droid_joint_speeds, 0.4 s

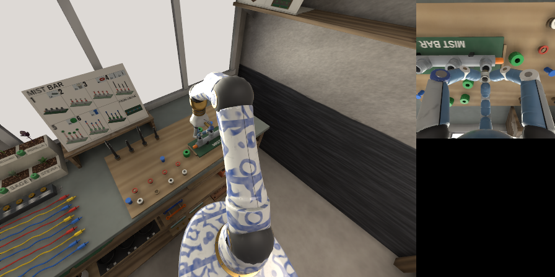R joints 10 39 9 88 -7 54 -77, 581 -33 878, 0 0 -100, 20 98 0, 18, tips 0 -18 132, 14 8 132, -14 8 132. Torso joints 493. Base. Camera 14 125 1515, 62 -22 -75, -34 -94 0

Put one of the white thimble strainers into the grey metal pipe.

[-0.02, 0.05, 0.00, -0.01, -0.01, -0.04, 0.02, 0.89, 0.000, 0.000, 0.000, 0.000, 0.000, 0.000, 0.000, 0.000, 0.000, 0.000, 0.000, 0.000, 0.000]
